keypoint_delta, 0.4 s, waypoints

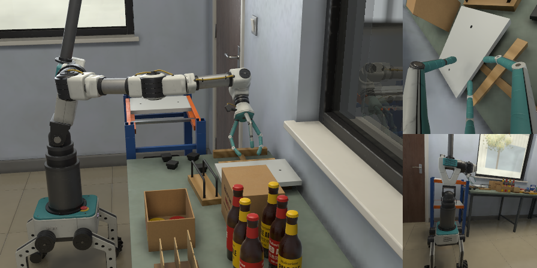R 182 771 1947, 11 69 -72, -10 73 68, 73, tips 0 -43 200, 37 21 200, -37 22 200. Base. Camera 1620, 0 34 94, 100 1 0

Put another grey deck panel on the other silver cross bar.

R502540490500500498499505506t500500500i500500500m500500500 B500500500
